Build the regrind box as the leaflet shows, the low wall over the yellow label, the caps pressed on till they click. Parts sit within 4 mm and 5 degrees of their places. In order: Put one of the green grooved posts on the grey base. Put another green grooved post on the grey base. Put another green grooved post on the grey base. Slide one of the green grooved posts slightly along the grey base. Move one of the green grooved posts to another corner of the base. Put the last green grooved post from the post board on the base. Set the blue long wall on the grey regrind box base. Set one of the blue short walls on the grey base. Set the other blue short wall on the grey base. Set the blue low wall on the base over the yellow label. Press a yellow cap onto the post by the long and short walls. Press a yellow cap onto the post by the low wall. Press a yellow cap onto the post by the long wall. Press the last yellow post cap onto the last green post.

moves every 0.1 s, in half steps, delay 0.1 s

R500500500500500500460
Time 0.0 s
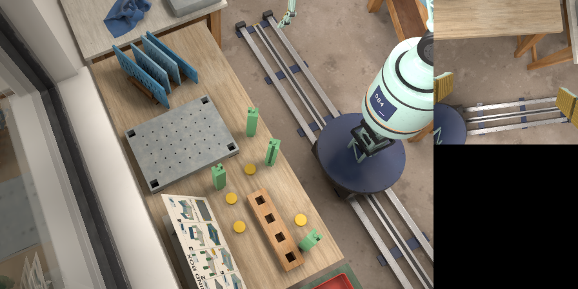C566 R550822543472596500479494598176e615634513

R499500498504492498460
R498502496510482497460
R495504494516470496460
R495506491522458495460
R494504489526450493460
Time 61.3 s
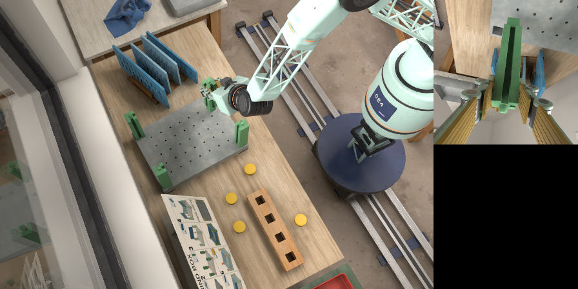C566 R483826456457567561418500442039e570663421

R498526578503514501500
R498532548
R501520520
hold
R502500499
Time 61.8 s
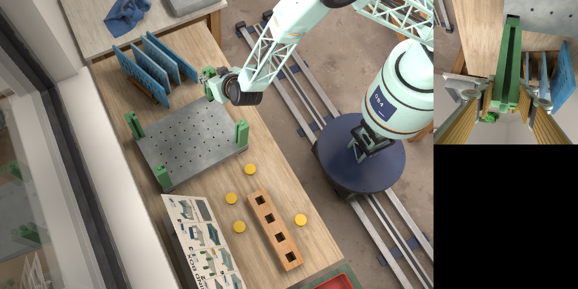C566 R483832470462566565414500449039e563669428

hold
hold
hold
R501502502
R499506503
R499512503
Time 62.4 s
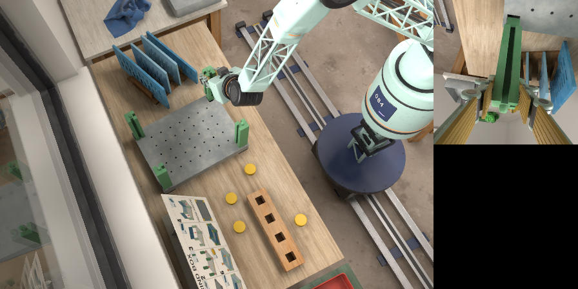C566 R483832470462566565414500449039e562669429

R500518500
R500522500
R500524500
R500526500
R500528500
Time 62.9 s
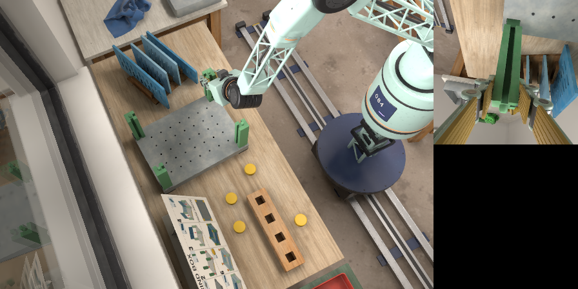C566 R482837470462566565414500449039e559673428

R500526500
R500520500
R500512500
hold
hold
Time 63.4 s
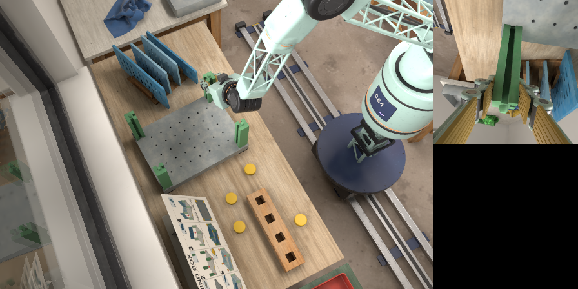C566 R482842470462566565414500449039e556677427

R500504500500500500523
hold
hold
hold
hold
hold
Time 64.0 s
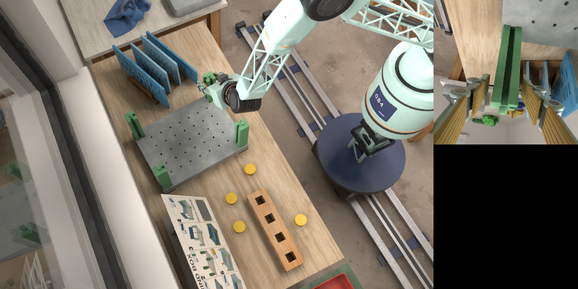C566 R482843470462566565414500450063e556678427

hold
hold
R500466500
R497432504
R491404509498498501500
R478400518500496500500
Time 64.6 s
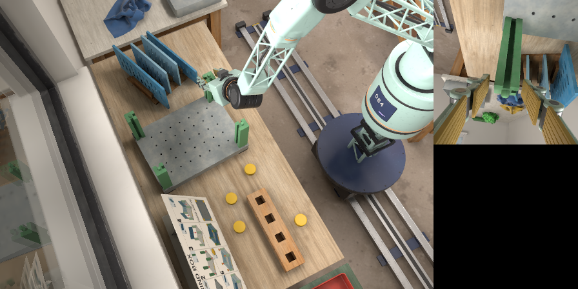C566 R482834471461565565414500449063e560673428

R459414533503494501500
R437434544504492503500
R415470549504490503500
R402492547505486504500
R394510540507484505500
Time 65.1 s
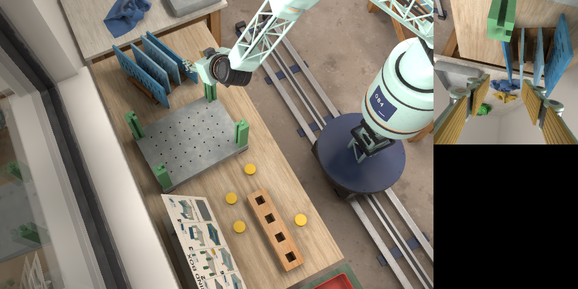C566 R464817482456565563418500442063e565664440

R390520528505484506500
R388524518505484506500
R388524511505484509500
R390526506505486509500
R387528500505486509500
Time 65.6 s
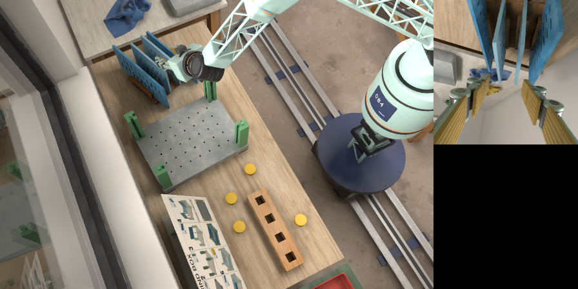C566 R436823487448561560425501434063e552678445

R387532496504486507500
R394534497504486507500
R417538501
R443538503
R470526502
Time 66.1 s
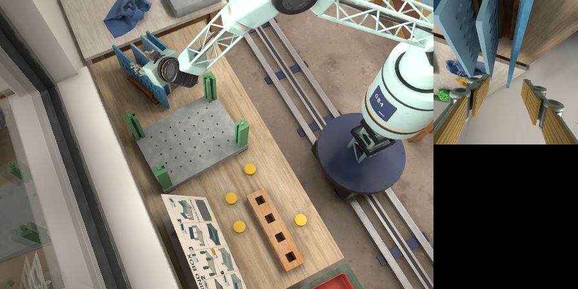C566 R414831487444559558429501430063e542693446

hold
hold
hold
hold
hold
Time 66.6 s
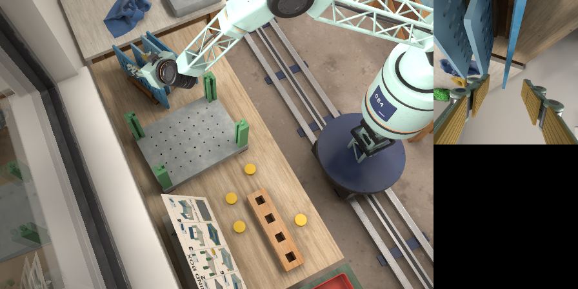C566 R411833487442558557430500429063e540697447

R494524505498498501472
R488548511
R484564517
R485558515501500502500
R488548511
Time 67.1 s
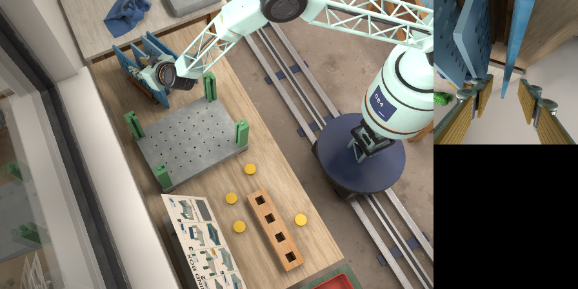C566 R409842489442558557430500428042e537703448

R489544508
R494526505
hold
hold
R500500500
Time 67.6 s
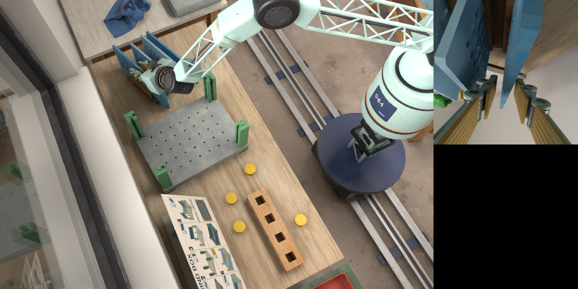C566 R407849491441557557430499428035e533711449

hold
hold
R500500500500500500466
hold
hold
hold
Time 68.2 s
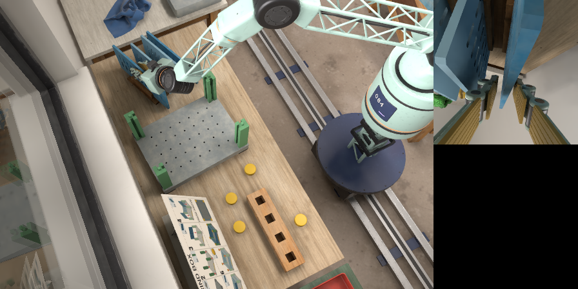C566 R407849491441557557430499428024e533711449

hold
hold
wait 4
R500468500
R502440499
R511424490499496498500
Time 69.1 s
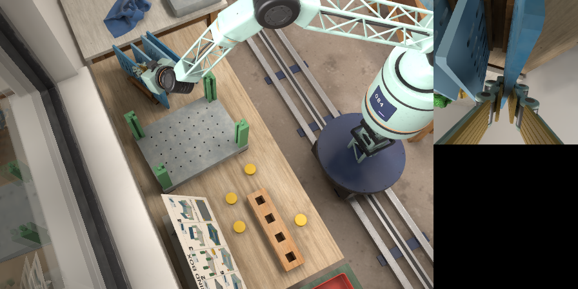C566 R407846491441557557431499428008e535707449

R524432476499492498500
R544442454501484502500
R564442437501476502500
R576448429501470497500
R581452430500470496500
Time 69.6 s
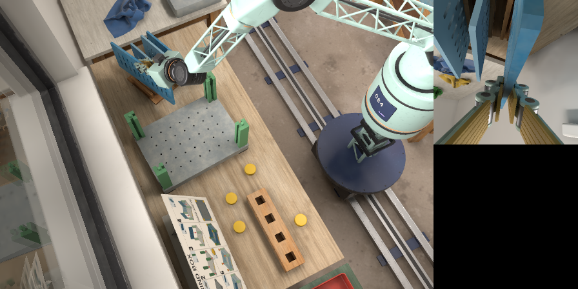C566 R415831482433556549440498420008e544690448

R581456430500468496500
R583458430501466497500
R582462428500464496500
R580464424500462496500
R575464424500460496500
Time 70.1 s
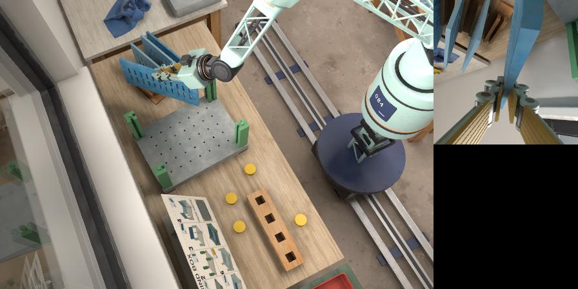C566 R439819461421556524471500404008e562665448

R572462422499460498500
R567462417499460498500
R564460415499458498500
R557458411499458498500
R554454409499458498500
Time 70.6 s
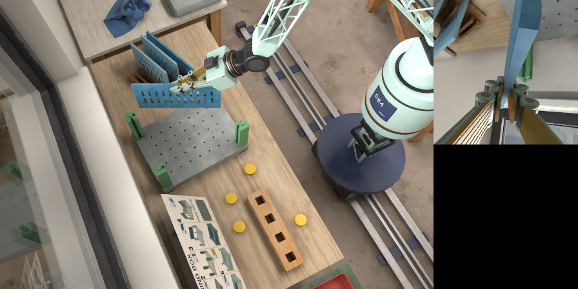C566 R457809440418557496505501400008e575652449

R549452404499460498500
R546452402499460498500
R542450399498462501500
R540452400498466501500
R537454399498470501500
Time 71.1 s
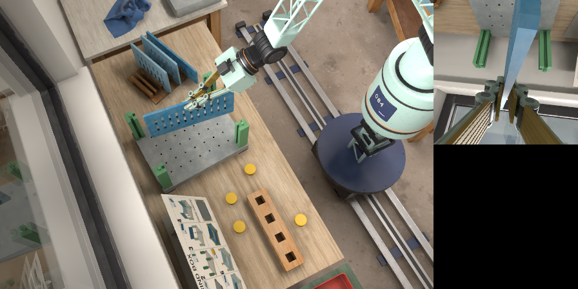C566 R470798415424558469538500407008e588642448

R531458405498476501500
R522482425498484501500
R512504451
R503510476
hold
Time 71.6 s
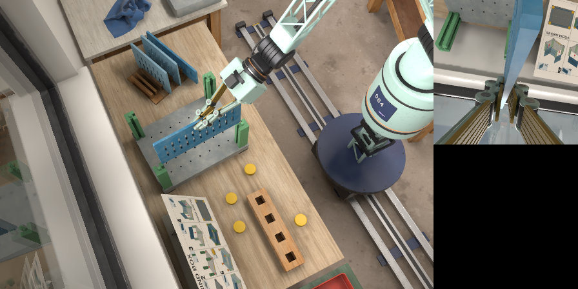C566 R477792396429558460550500413008e592640443

hold
hold
R500504500
R503510501
R503518501
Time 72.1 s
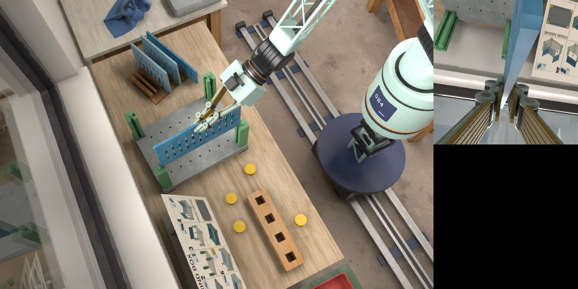C566 R477794396430558459551500414008e590641442

R500522500
R500524500
R500530500
R501546502
R500564500
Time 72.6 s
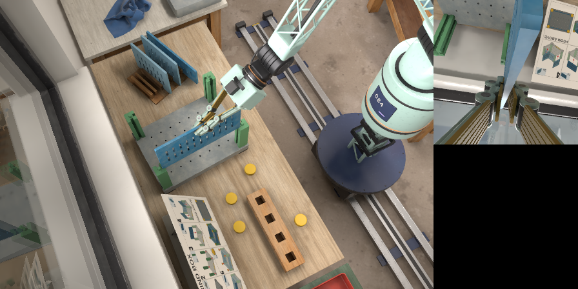C566 R477800396429557459551500414008e586644441

R500584500
R502596499
R500602500
R500598500
R501586502
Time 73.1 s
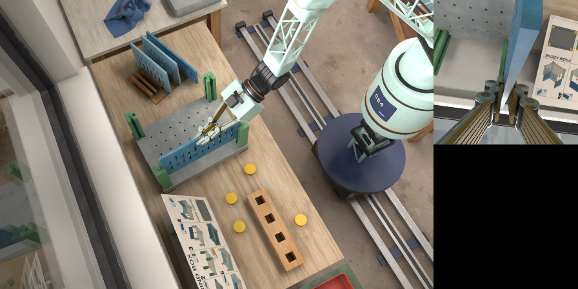C566 R477825396429557458550500414008e564665437

R503574501
R503554501
R500536500
R500518500
hold
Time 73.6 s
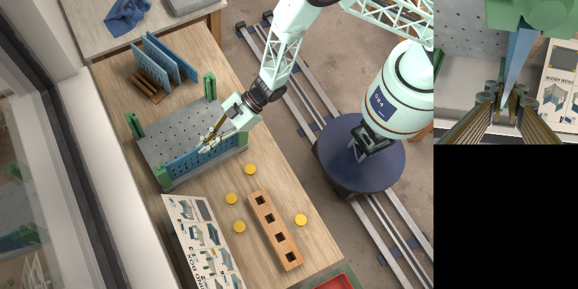C566 R477840396429557458550500414008e556675435

hold
hold
hold
hold
R500502500502502499522
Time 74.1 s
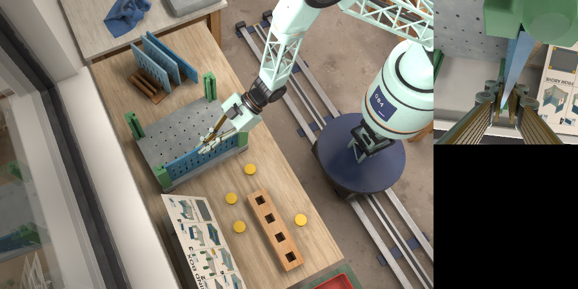C566 R477840396429557458550500414008e556675435

hold
hold
hold
hold
hold
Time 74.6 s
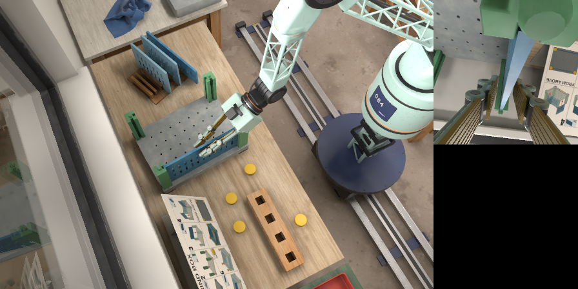C566 R477840396429558459550500413031e556675434

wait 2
R500468500500500500503
R498436505
R495410521500506500500
R485410537499512498500
R476420558499520498500
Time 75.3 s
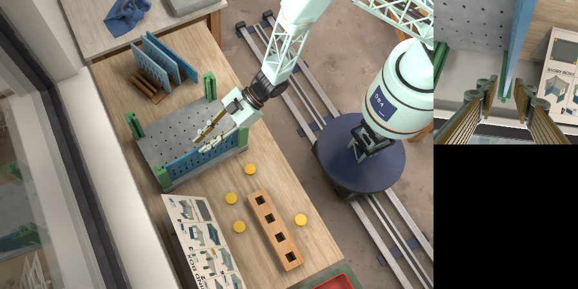C566 R476827398428557461547500412034e566662438

R469434579502526499500
R464462591502530499500
R461482597502532499500
R459496603501536502500
R457508604503538501500
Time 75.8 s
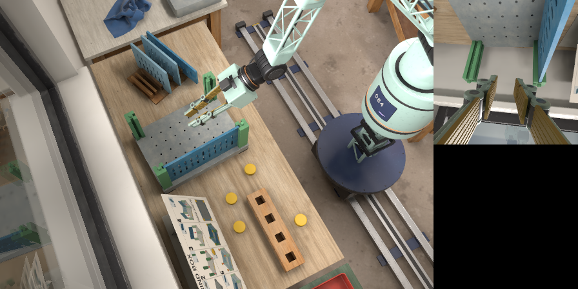C566 R467815420422558478526499403034e573655445

R459518603503540501500
R459522603503540501500
R458526601503540501500
R457530599504542500500
R458530597504542500500
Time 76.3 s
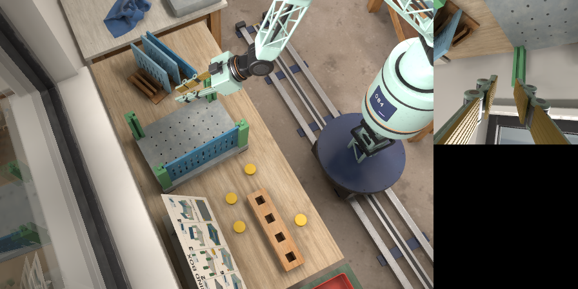C566 R457819444419559501498498400034e568659448

R461530597503542501500
R462530599503542501500
R460530600505542502500
R460528600505540502500
R460524600503540501500
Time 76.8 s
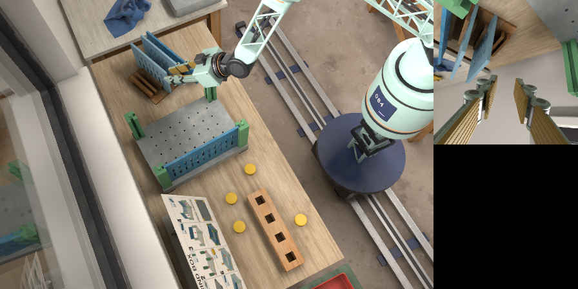C566 R445827472425558531461499408034e557671451

R463518603503538501500
R464514604503536501500
R464508604505532502500
R469506600503528501500
R475514581503520501500
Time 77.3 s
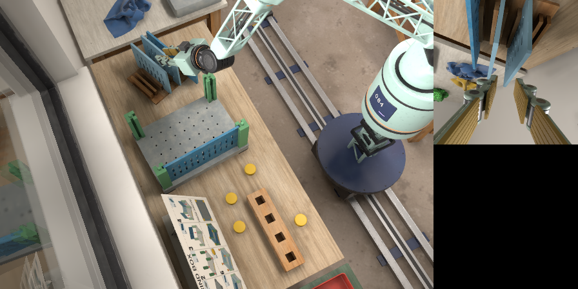C566 R435830498437558552436499423034e549680458

R482520557503512501500
R490518528
hold
hold
hold
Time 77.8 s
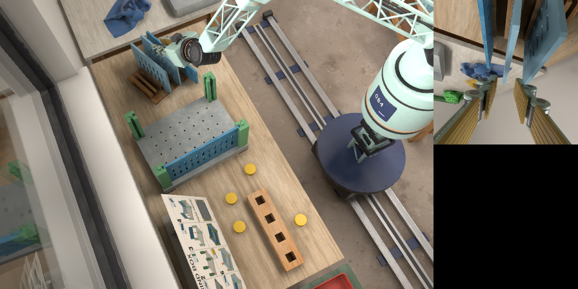C566 R432832508441558557431500428034e546685461

hold
hold
R495524507
R490548515
R484562517
